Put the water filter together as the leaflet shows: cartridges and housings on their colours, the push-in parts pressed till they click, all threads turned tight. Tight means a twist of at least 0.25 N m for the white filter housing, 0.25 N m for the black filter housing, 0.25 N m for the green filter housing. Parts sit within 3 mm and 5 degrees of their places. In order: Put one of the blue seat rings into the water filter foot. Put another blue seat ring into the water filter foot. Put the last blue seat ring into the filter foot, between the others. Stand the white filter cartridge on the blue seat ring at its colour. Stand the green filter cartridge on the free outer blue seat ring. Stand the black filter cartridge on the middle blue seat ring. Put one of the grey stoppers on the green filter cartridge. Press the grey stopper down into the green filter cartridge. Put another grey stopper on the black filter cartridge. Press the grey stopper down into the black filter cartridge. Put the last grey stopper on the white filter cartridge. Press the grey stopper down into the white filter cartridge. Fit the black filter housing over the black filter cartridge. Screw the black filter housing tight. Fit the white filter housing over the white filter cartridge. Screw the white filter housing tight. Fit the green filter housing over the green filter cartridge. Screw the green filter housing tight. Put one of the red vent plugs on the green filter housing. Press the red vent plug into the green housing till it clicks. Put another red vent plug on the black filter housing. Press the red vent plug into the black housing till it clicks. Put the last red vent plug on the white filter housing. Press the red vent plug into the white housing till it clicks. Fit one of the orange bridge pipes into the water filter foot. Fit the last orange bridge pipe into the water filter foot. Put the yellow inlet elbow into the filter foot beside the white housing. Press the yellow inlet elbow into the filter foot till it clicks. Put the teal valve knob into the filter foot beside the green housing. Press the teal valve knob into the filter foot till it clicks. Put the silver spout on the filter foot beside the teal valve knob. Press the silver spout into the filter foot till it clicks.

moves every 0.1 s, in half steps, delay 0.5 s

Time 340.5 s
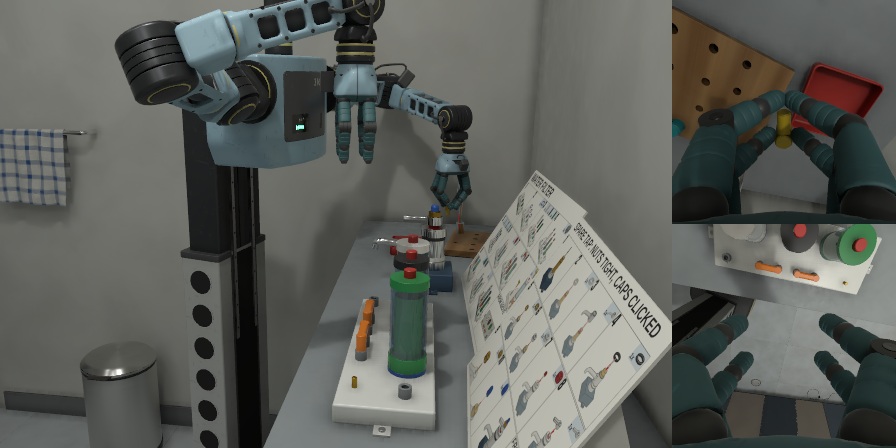C514 R508531481499600500507500400056t519464631i519536631m481536631r481464631e439498457 L574580625501600500403501477000t518507631i519494630m481486631r481514631e534512689

L463462441500456503500
L463466438498456501500
L463468438498456501500
L462470436500454500500
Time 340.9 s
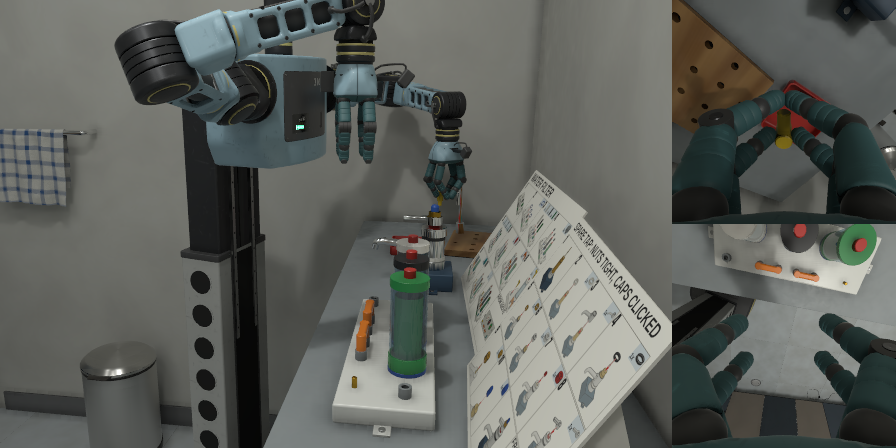C514 R508531481499600500507500400056t519464631i519536631m481536631r481464631e439498457 L568572615501600500413501451000t518507631i519494630m481486631r481514631e539511686

L462470436500454500500
L461472434500454500500
L461476434498454501500
L461478434497454500500
